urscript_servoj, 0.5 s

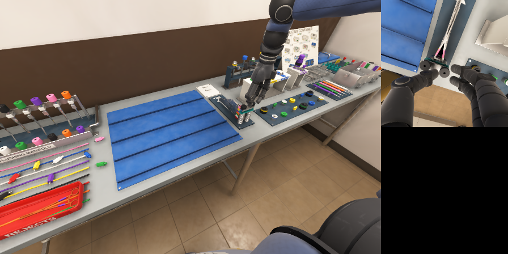R joints 145 56 -144 117 -74 22 -158, 640 -454 129, 0 0 -100, 48 -88 0, 26, tips 0 -25 176, 15 23 178, -15 23 178. Torso joints 602. Base. Head -14 44. Camera 134 -27 537, 69 -17 -70, -24 -97 0
servoj([2.5382, 0.9754, -2.5113, 2.0417, -1.2854, 0.3853, -2.7625])
rq_move(212)
set_thumb([0.000, -0.025, 0.176])
set_index([0.015, 0.023, 0.178])
set_middle([-0.015, 0.023, 0.178])
set_torso([0.602])
set_base([0.000, 0.000, 0.0000])
set_head([-0.2456, 0.7705])

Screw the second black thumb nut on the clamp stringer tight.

servoj([2.5306, 0.9785, -2.5157, 2.0445, -1.2761, 0.3774, -2.9067])
set_thumb([0.000, -0.024, 0.177])
set_base([0.000, 0.000, 0.0002])
set_head([-0.2437, 0.7706])
